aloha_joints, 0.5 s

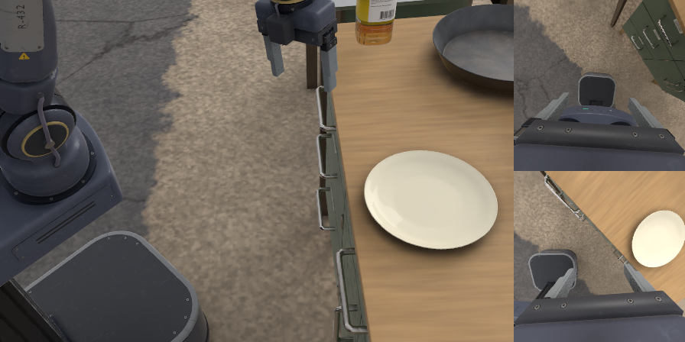R joints 4 12 -19 94 -22 65 -20, 410 -430 1028, 2 -11 -99, 10 -99 11, 91. L joints -42 24 -1 85 -15 85 45, 382 1 1133, 0 0 -100, 0 -100 0, 110. Torso joints 509. Camera -53 -856 1486, 43 53 -73, 71 -70 -9
[-0.742, 0.412, -0.010, 1.484, -0.254, 1.486, 0.785, 1.00, 0.077, 0.206, -0.323, 1.642, -0.387, 1.134, -0.355, 0.83, 0.509]

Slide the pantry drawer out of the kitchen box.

[-0.608, 0.255, -0.063, 1.507, -0.282, 1.567, 0.574, 1.00, -0.084, 0.419, -0.327, 1.842, -0.668, 0.787, -0.029, 0.71, 0.509]
